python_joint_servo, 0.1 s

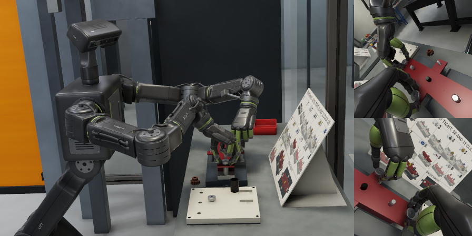R joints 84 40 -81 118 52 -89 77, 486 -118 86, 0 1 -100, 100 -3 0, 21, tips 16 29 124, 24 65 126, 6 64 125, -10 43 56, -22 42 50. L joints 79 10 -60 55 98 -93 -69, 539 7 88, 1 1 -100, 38 93 1, 21, tips 13 -29 124, 24 -65 125, 6 -64 125, -10 -42 56, -22 -42 51. Torso joints 391. Base. Camera 525 -1689 703, -12 95 -28, 99 10 -7
right.servo_j([1.472, 0.704, -1.409, 2.060, 0.914, -1.550, 1.352])
right.gripper.move(0.021)
right.move_thumb(0.016, 0.029, 0.124)
right.move_index(0.024, 0.065, 0.126)
right.move_middle(0.006, 0.064, 0.125)
right.move_ring(-0.010, 0.043, 0.056)
right.move_little(-0.022, 0.042, 0.050)
left.servo_j([1.371, 0.178, -1.040, 0.956, 1.716, -1.624, -1.198])
left.gripper.move(0.021)
left.move_thumb(0.013, -0.029, 0.124)
left.move_index(0.024, -0.065, 0.125)
left.move_middle(0.006, -0.064, 0.125)
left.move_ring(-0.010, -0.042, 0.056)
left.move_little(-0.022, -0.042, 0.051)
torso.move(0.391)
base.move(0.000, 0.000, 0.000)

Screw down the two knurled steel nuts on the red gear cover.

right.servo_j([1.450, 0.803, -1.380, 2.043, 1.034, -1.293, 0.939])
right.gripper.move(0.025)
right.move_thumb(0.016, 0.028, 0.124)
right.move_index(0.024, 0.067, 0.126)
right.move_middle(0.006, 0.066, 0.125)
right.move_ring(-0.010, 0.043, 0.055)
right.move_little(-0.021, 0.041, 0.051)
left.servo_j([1.310, 0.298, -1.034, 1.220, 1.601, -1.432, -0.765])
left.gripper.move(0.024)
left.move_thumb(0.014, -0.027, 0.124)
left.move_index(0.024, -0.067, 0.126)
left.move_middle(0.006, -0.066, 0.125)
left.move_little(-0.021, -0.041, 0.051)
